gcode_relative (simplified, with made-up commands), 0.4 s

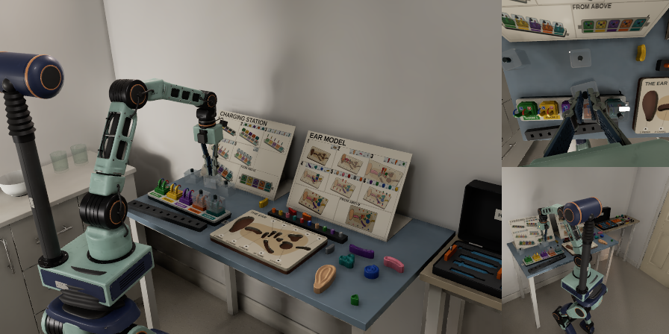R 549 -70 138, 1 0 -100, -4 -100 0, 13. Base. Camera -1003 -1048 935, 81 42 -40, 44 -90 -5

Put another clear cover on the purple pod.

G91 G1 X-53.7 Y60.2 Z17.2 A0.2 B0.2 C-10.8 S0.0
